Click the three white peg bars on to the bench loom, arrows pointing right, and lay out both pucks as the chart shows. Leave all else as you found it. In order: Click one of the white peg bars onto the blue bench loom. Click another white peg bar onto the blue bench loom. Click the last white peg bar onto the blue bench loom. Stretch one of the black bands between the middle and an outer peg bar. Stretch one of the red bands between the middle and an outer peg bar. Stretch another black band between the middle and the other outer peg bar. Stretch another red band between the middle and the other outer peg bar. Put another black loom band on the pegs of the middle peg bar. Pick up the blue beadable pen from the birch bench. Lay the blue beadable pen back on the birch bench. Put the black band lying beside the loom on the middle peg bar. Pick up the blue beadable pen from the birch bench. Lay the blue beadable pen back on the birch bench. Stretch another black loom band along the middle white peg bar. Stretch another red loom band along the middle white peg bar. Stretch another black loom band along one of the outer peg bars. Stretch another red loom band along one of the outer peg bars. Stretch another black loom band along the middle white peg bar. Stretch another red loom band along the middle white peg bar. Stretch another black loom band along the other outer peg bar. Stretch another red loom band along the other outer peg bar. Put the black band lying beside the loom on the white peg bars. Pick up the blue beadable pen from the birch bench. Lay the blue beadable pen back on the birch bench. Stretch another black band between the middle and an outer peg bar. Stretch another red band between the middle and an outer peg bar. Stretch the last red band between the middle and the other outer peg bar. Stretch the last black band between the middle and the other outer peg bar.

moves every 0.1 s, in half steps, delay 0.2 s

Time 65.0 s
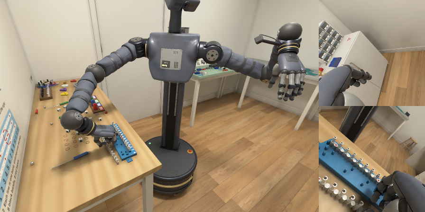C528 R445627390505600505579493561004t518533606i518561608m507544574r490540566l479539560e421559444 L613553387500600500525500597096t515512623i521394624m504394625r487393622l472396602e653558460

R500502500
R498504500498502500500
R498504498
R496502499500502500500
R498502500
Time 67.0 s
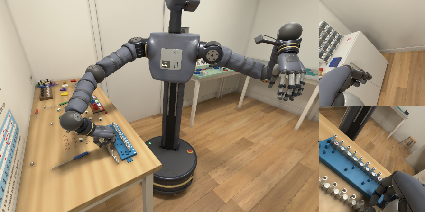C528 R445628390505600504580493560000t518536606i519554608m506544570r491540561l479539555e421559444 L614553387500600500525500597096t515512623i521394624m504394625r487393622l472396602e653558460

R500494500
R500488500
R500484500
R500482500
R500488500
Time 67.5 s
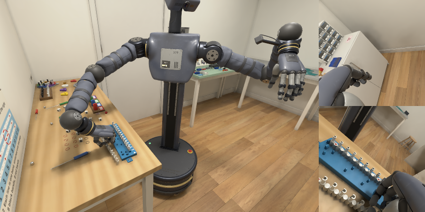C528 R445626390505600504580493560000t517536606i519554608m506544568r491541560l479540555e420558444 L614553387500600500525500597096t515512623i521394624m504394625r487393622l472396602e653558460

hold
hold
R500494502500502500500
R503488506502506502500
R506480509502510502500
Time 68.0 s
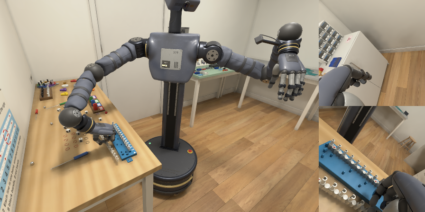C528 R445624390505600504580493559000t517536606i519554608m506544568r491541560l479540555e419557445 L614553387500600500525500597096t515512623i521394624m504394625r487393622l472396602e653558460

R509478515502510502500
R514480522502508502500
R520488529
R523494534500502500500
R523498536
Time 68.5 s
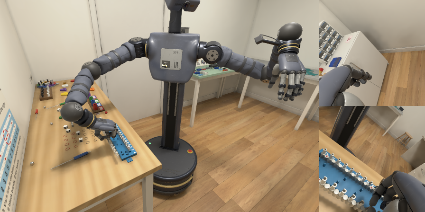C528 R447619394504600506584494553000t517536606i519554608m506544568r491541560l479540555e413556450 L614553387500600500525500597096t515512623i521394624m504394625r487393622l472396602e653558460

R522500533
R521504525
R513506516
R508506509
R505502503
